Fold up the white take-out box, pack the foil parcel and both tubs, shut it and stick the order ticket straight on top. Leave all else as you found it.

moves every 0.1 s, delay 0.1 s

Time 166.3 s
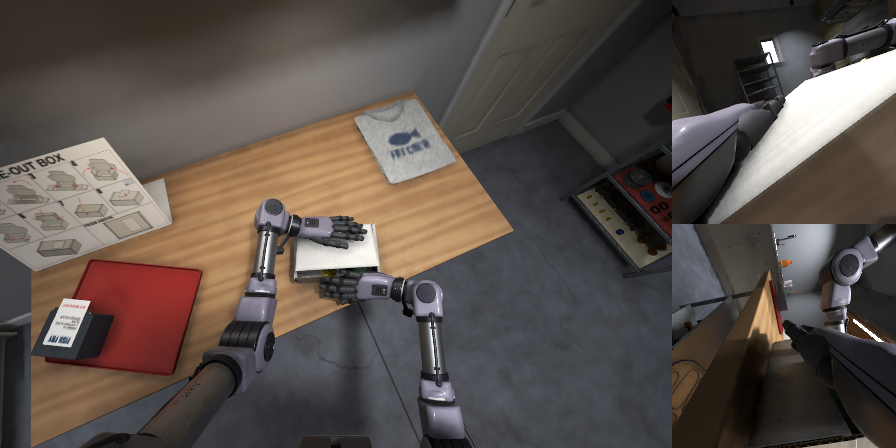C569 R512695285452567557412464468030t556604574i530643597m505654602r480644598l458614593e552651190 L501693308549584476413547486029t557396574i530357597m505347603r480359602l456378585e456646241 E500569

R506486483l500502498 L499517502518501501500m500500499r501509508
R507483478l499503497 L500517502518500501500m500499499
R508484471l498507493 L499512503516500501500r501508507
R510484468 L499509501510500501500r501507506
R509485470 L499508499504500501500
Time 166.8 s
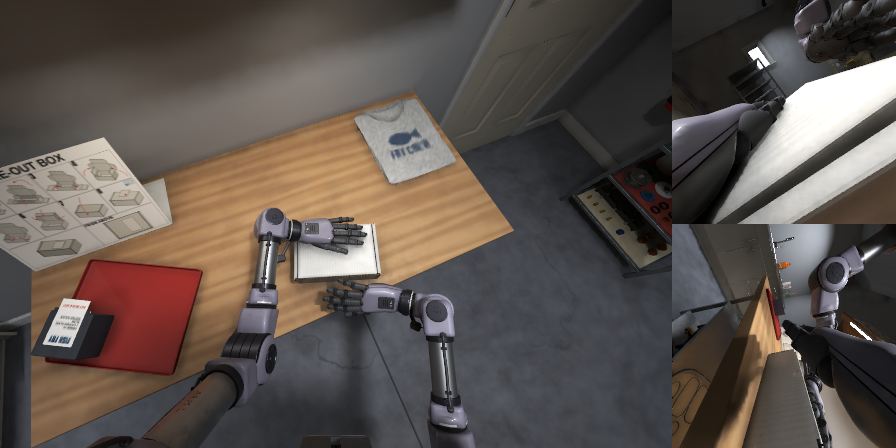C569 R516688274452567556412464469030t556604574i530643597m505654602r480644597l456619588e557647177 L500697312549587502413549501029t555396574i530357597m505347602r480359602l456378585e456647236 E500569

R505490482500500501500 Lr501505504
R502496493 Lr501504504
R500500499
Lr500503503
hold
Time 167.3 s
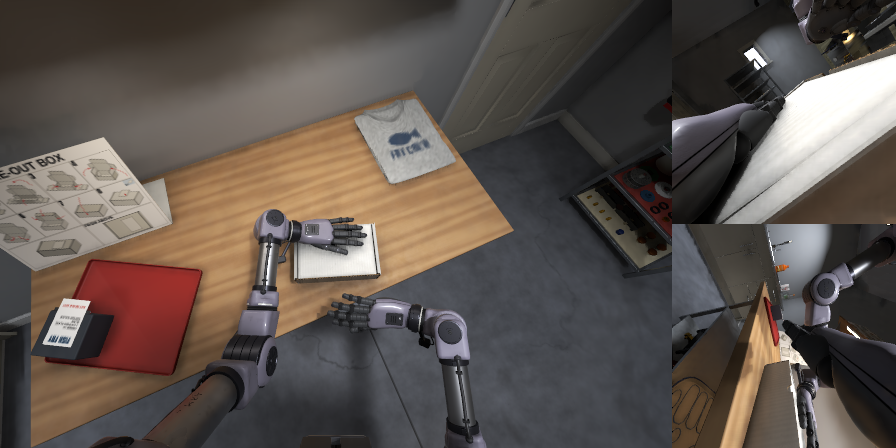C569 R518685268452567556412463469030t556604574i530643597m505654602r480644597l456622586e561645172 L500697312548588504412548502029t555396574i530357597m505347602r480358600l456378585e457648236 E500569

Lr500503503
hold
R501501499 Lr500503503
Lr500502503
Lr500502502
Lr500501502
Lr500502502
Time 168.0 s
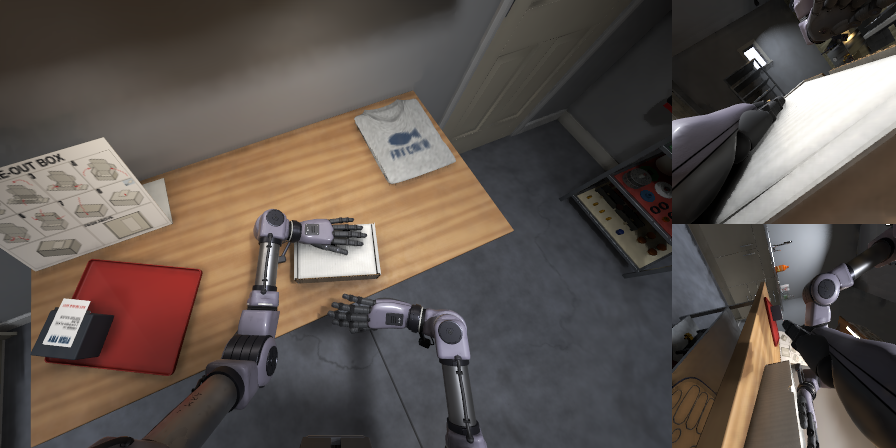C569 R518685268452567556412463469030t556604574i530643597m505654602r480644597l456622586e561645172 L500697312548588503412548502029t555396574i530357597m505347602r480357600l456378585e457648236 E500569

L499498498r500501501
L498483498t501500500
L495467498r500501501
L491454500r500498498
L488451500t501500500r500498497
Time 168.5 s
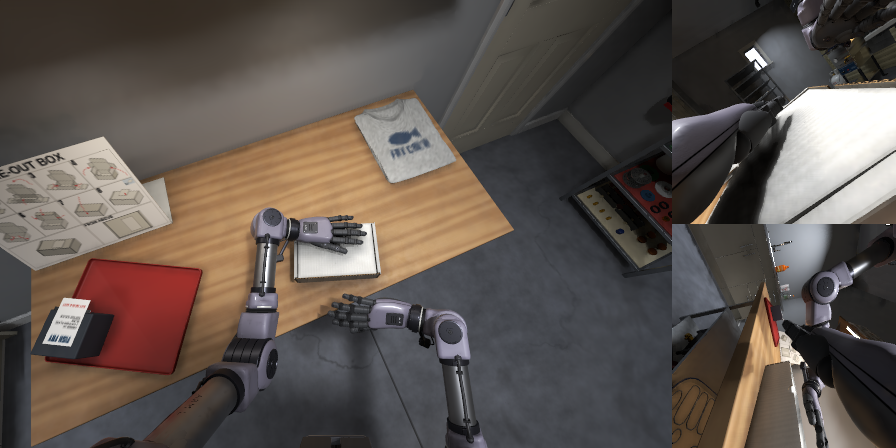C569 R518685267452567556412463469030t556604574i530643597m505654602r480644597l456622586e561645172 L499688311548588503412548502029t556396574i530357597m505347602r480358601l456378585e457648234 E500569

L487450499r500498497
L490461499
L495479500t498499500
L499495500
hold
